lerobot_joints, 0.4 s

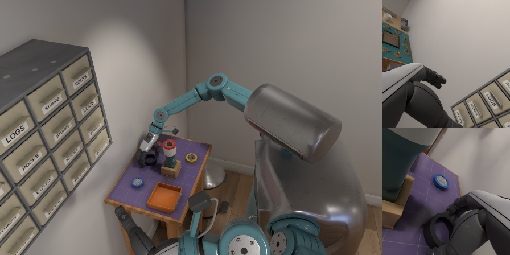R joints 99 50 -118 73 133 -36 -56, 583 -298 16, 0 0 -100, 59 81 0, 67, tips 15 5 125, 21 88 126, 4 88 125. L joints 36 103 26 125 75 -74 145, 444 384 555, 89 -43 -15, -40 -89 21, 96, tips 15 12 123, 21 -106 124, 4 -106 125. Torso joints 268. Base. Camera 272 578 971, 10 -76 -64, -99 -13 0
{"right_j1.pos": 99.4, "right_j2.pos": 50.1, "right_j3.pos": -117.9, "right_j4.pos": 73.3, "right_j5.pos": 132.7, "right_j6.pos": -36.2, "right_j7.pos": -55.6, "right_grip.pos": 70, "right_thumb_x.pos": 15.1, "right_thumb_y.pos": 5.5, "right_thumb_z.pos": 124.6, "right_index_x.pos": 21.5, "right_index_y.pos": 87.9, "right_index_z.pos": 125.6, "right_middle_x.pos": 3.7, "right_middle_y.pos": 87.7, "right_middle_z.pos": 125.4, "left_j1.pos": 35.9, "left_j2.pos": 103.3, "left_j3.pos": 26.1, "left_j4.pos": 125.2, "left_j5.pos": 75.5, "left_j6.pos": -73.9, "left_j7.pos": 145.4, "left_grip.pos": 100, "left_thumb_x.pos": 15.1, "left_thumb_y.pos": 12.0, "left_thumb_z.pos": 123.1, "left_index_x.pos": 21.2, "left_index_y.pos": -105.6, "left_index_z.pos": 124.3, "left_middle_x.pos": 4.1, "left_middle_y.pos": -106.2, "left_middle_z.pos": 125.3, "t1.pos": 267.6, "forward.pos": 0.0, "left.pos": 0.0, "turn_left.pos": 0.0}

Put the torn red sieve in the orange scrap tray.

{"right_j1.pos": 107.3, "right_j2.pos": 52.7, "right_j3.pos": -122.5, "right_j4.pos": 79.7, "right_j5.pos": 130.3, "right_j6.pos": -35.9, "right_j7.pos": -48.7, "right_grip.pos": 84, "right_thumb_x.pos": 15.1, "right_thumb_y.pos": -0.9, "right_thumb_z.pos": 124.6, "right_index_x.pos": 21.5, "right_index_y.pos": 94.5, "right_index_z.pos": 125.6, "right_middle_x.pos": 3.7, "right_middle_y.pos": 94.3, "right_middle_z.pos": 125.3, "left_j1.pos": 36.0, "left_j2.pos": 103.4, "left_j3.pos": 26.2, "left_j4.pos": 125.1, "left_j5.pos": 75.7, "left_j6.pos": -74.0, "left_j7.pos": 145.3, "left_grip.pos": 100, "left_thumb_x.pos": 15.1, "left_thumb_y.pos": 11.9, "left_thumb_z.pos": 123.1, "left_index_x.pos": 21.2, "left_index_y.pos": -105.6, "left_index_z.pos": 124.3, "left_middle_x.pos": 4.1, "left_middle_y.pos": -106.1, "left_middle_z.pos": 125.3, "t1.pos": 266.7, "forward.pos": -0.1, "left.pos": -0.2, "turn_left.pos": 0.0}
